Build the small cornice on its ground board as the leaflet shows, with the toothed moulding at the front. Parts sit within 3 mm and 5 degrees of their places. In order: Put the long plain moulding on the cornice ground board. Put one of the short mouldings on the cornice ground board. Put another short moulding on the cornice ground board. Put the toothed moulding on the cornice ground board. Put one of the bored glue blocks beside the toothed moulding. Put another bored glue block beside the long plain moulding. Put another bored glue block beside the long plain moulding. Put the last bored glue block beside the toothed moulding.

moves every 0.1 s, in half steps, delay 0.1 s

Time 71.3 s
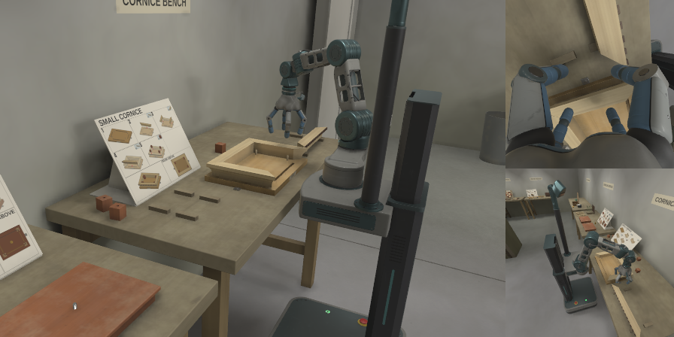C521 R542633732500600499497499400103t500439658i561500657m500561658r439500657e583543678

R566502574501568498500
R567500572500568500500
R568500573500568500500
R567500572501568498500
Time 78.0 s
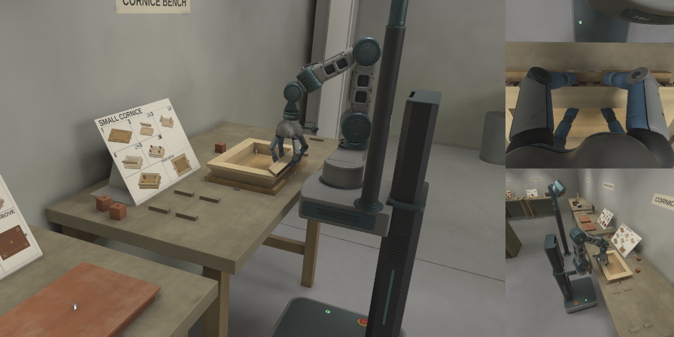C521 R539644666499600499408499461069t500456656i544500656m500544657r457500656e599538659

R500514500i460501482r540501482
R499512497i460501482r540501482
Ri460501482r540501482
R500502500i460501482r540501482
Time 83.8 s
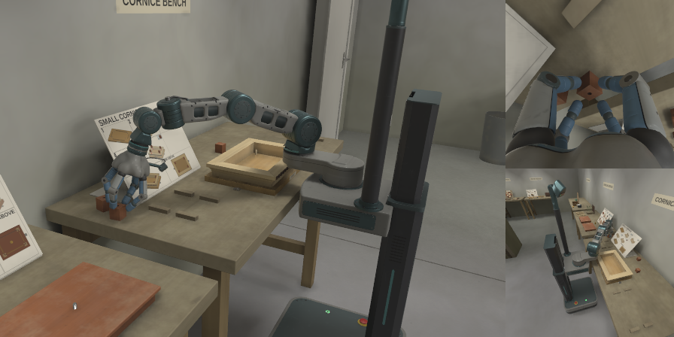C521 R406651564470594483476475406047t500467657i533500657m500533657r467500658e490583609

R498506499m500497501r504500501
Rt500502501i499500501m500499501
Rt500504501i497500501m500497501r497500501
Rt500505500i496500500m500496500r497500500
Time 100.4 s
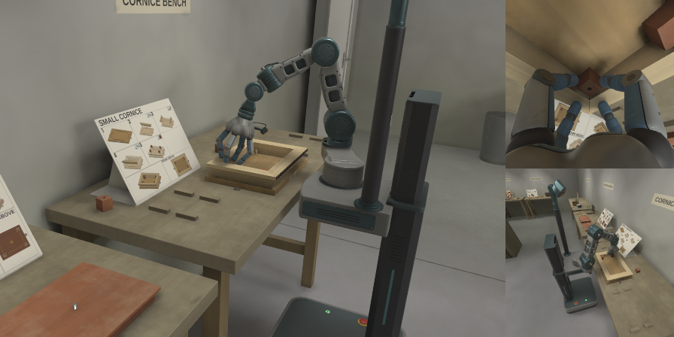C521 R485642656472595487466477409058t500459657i537500657m500536657r464500657e564541664

Rt500502500m500502500
Rr499500500
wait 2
R501480503
R498462511501500498500t500505500i495500500m500496500r505500500
R492454542502500497500
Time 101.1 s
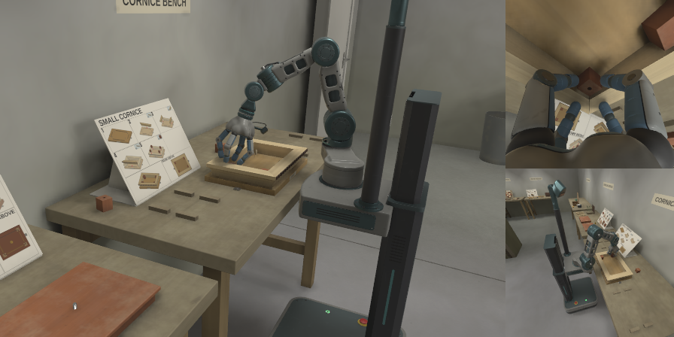C521 R485641657472595487466477409058t500461657i538500657m500538657r462500657e564541664

R485460572502500492500t500505500i495500500m500495500
R479476599504502489500t500502499i497500499m500497499r503500499
R476492611505502487500t500505499i492500498m500492498r508500498
R476502616505502487500t500502499i497500499m500497499r503500499e451528540
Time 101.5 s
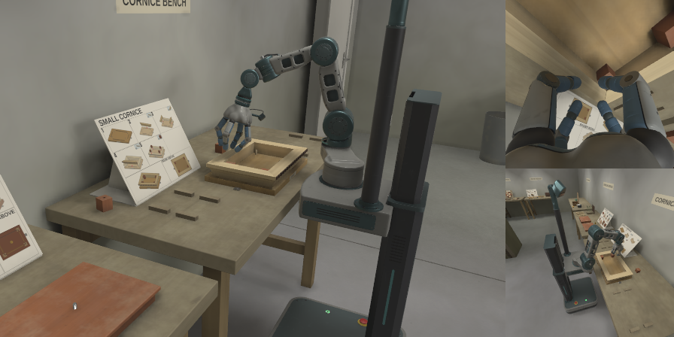C521 R482633670477597489464481409048t500467657i533500657m500534657r467500657e563541667

R477502617507502488500t500505499i493500498m500493498r507500498
R480502616507502488500t500498501i503500501m500503501r497500501
R477500614507502488500
R476502616507502488500m500504502
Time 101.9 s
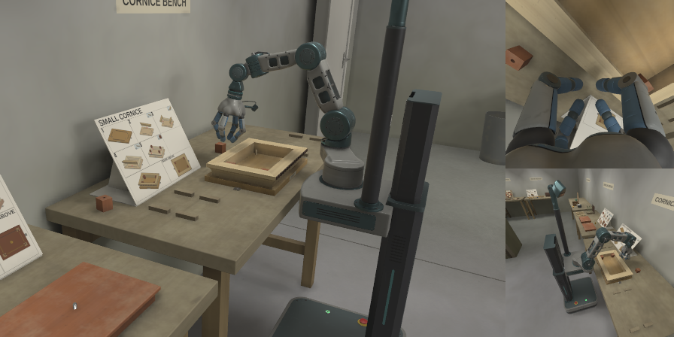C521 R478633695486599493462488408039t500470656i528500656m500529656r472500656e551547676

R476502616506502490500
R476502616507502488500
R476508611507502488500
R478532592508502491500
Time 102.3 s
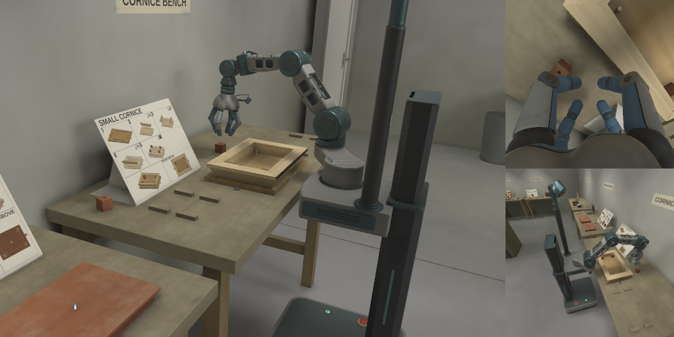C521 R474633720495600496460495408046t500467657i532500657m500533657r468500657e538556686

R484556570506502494500
R492558537
R496548514
R498526499
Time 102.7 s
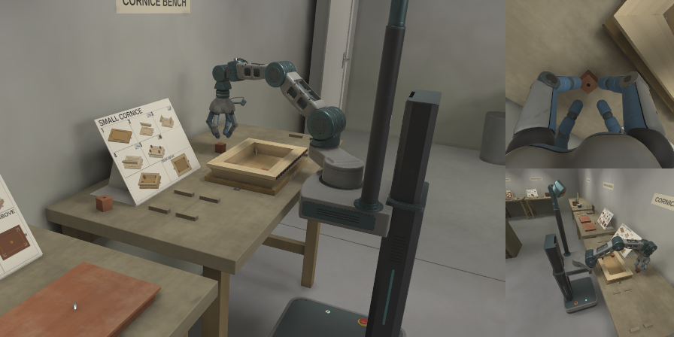C521 R471642735501600499459499409046t500467657i532500657m500533658r468500657e528567693

hold
hold
R500500500
hold
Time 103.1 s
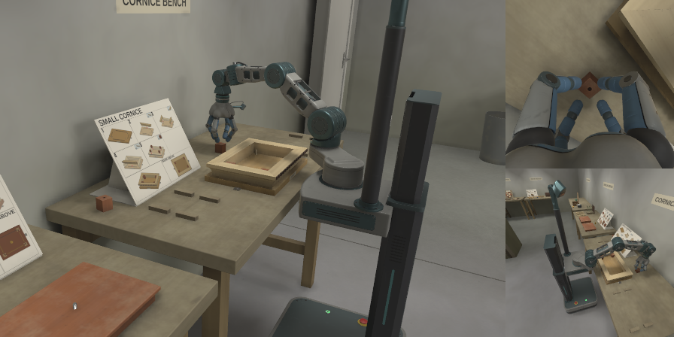C521 R470646735500600500459500409046t500467657i532500657m500533658r468500657e528568693

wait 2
R498504499t500506500i495500500m500495500r505500500
R498508499t500510500i491500500r509500500
R498510499501500498500t500505500i494500500m500495500r506500500
R498508499t500505500i496500500m500495500r504500500
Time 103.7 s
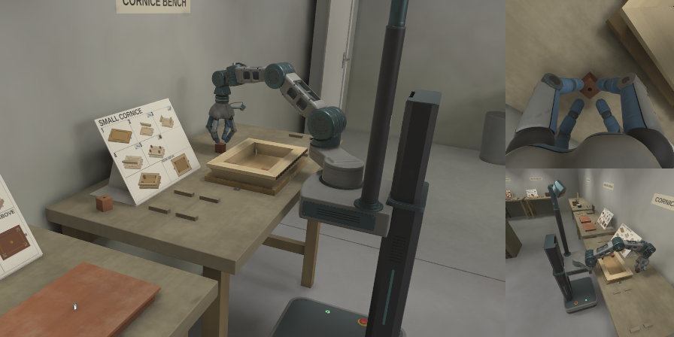C521 R470647735500600500459500409036t500474658i527500657m500529658r473500657e527568693

R498508499i497500500m500495500r503500500
R500510500t500505500i496500500m500495500r504500500
R500510500t500505500i496500500m500495500r504500500
R500508500t500505500i496500500m500495500r504500500
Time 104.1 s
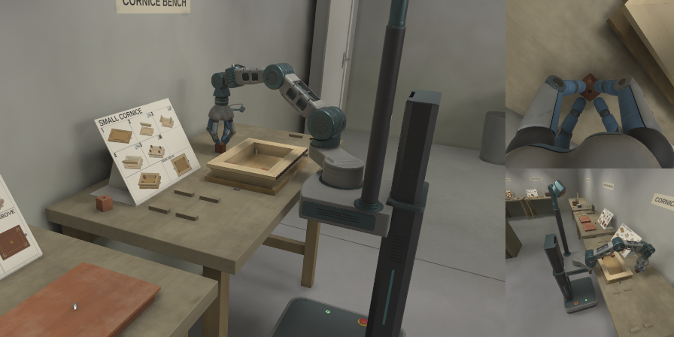C521 R470649735501600500459500409026t500478658i523500657m500524658r477500657e526569693

Rt500505500i496500500m500495500r504500500
R501504498t500505500i496500501m500494500r504500501
Rt500506499i496500500m500494499r504500500
Rt500501500i495500500m500494500r505500500
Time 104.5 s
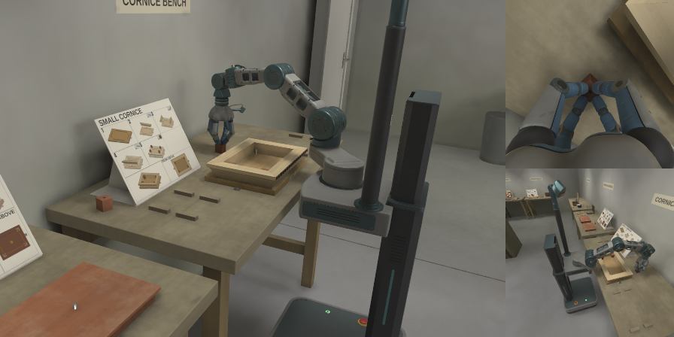C521 R470649735500600500459501409016t500483658i518500658m500519658r482500658e527569693

R500506500i497500500m500499500r505500500
Rt500503499i498500499m500497499r502500499
R500504500t500507497i492500496m500492496r508500496
R500488500t500510495i486500493m500486493r513500493
R500466500t500512494i483500491m500483491r516500491
R500432500e509486493
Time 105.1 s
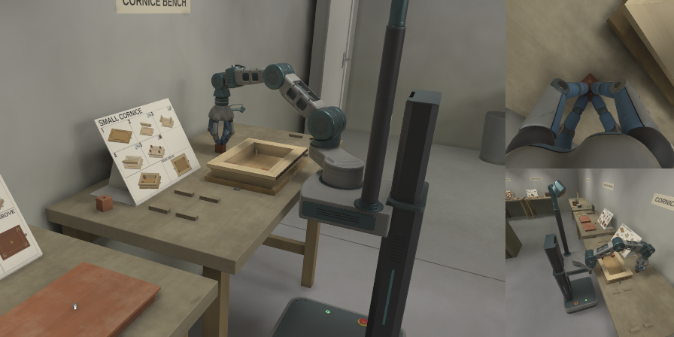C521 R470648735501600500459500409016t500483658i518500658m500518658r483500658e527569693

R505410496e510480492
R526408487
R550424474500498500500
R578456462
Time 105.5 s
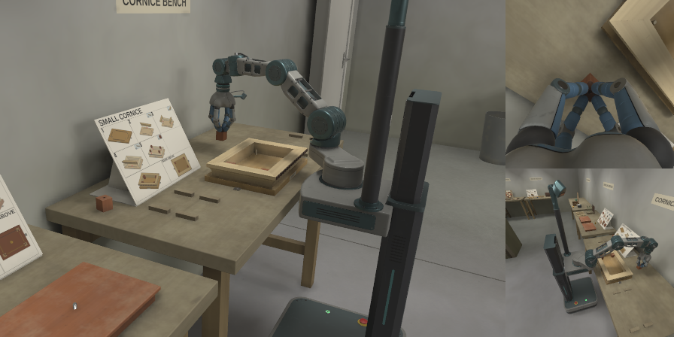C521 R472632734500600500459501409016t500483658i518500658m500518658r483500658e530564691

R596486455
R604502450
R602502449
R596502452498498499500
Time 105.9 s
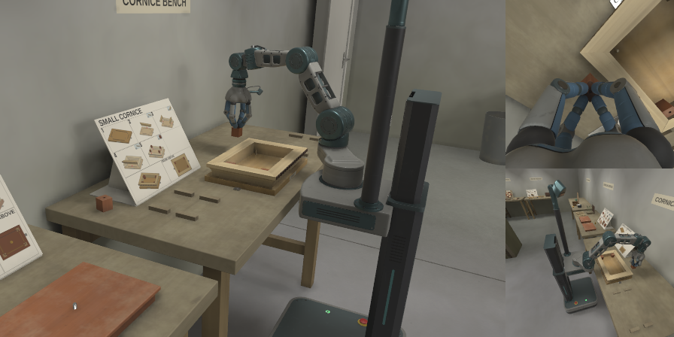C521 R491627725500600501460501408016t500483658i518500658m500518658r483500658e549551684

R585504458
R561512471
R532518484
R510514494
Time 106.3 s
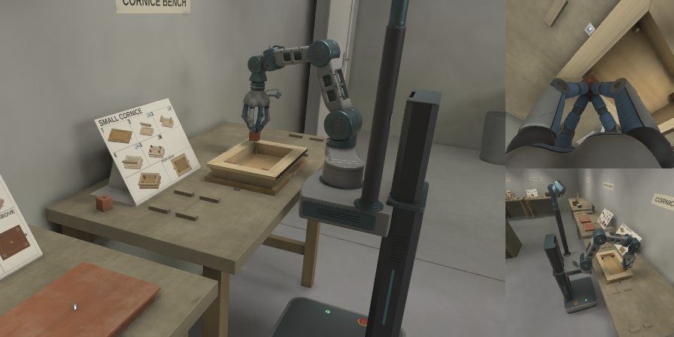C521 R508628716500600501461501408016t500483658i518500658m500518658r483500658e566544677

R504506498
hold
hold
hold
